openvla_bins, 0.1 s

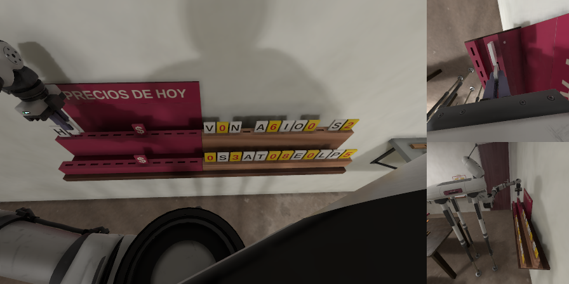R -495 -57 545, 1 61 79, -2 -79 61, 5. Base. Head -23 52. Camera 1429, 0 -61 -79

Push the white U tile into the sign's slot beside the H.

128 128 128 128 128 128 0 128 128 128 128 128
